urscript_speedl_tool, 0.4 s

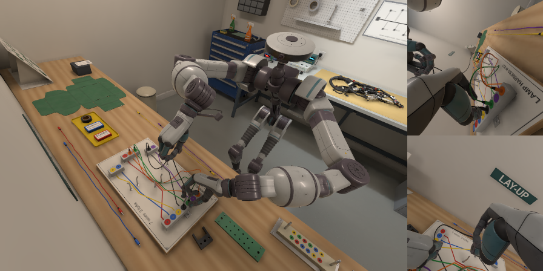R -62 519 441, -10 99 -10, -68 -14 -72, 0, tips 24 51 134, 28 65 135, 9 56 79. L 14 682 369, -56 78 -28, 71 27 -66, 11, tips 21 -36 153, 24 -80 155, 8 -54 93. Base. Camera 777, 7 67 74, 99 -11 0

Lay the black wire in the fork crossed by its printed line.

speedl(in_tool([0.000, 0.000, 0.000, 0.00, 0.00, 0.00]), a=5) # right
rq_move(255) # right
set_thumb([0.000, 0.000, 0.000]) # right
set_index([0.000, 0.000, 0.000]) # right
set_middle([0.000, 0.000, 0.000]) # right
speedl(in_tool([0.004, 0.005, -0.229, 0.00, 0.00, 0.00]), a=5) # left
rq_move(233) # left
set_thumb([0.000, 0.000, 0.000]) # left
set_index([0.000, 0.000, 0.000]) # left
set_middle([0.000, 0.000, 0.000]) # left
set_base([0.000, 0.000, 0.000])
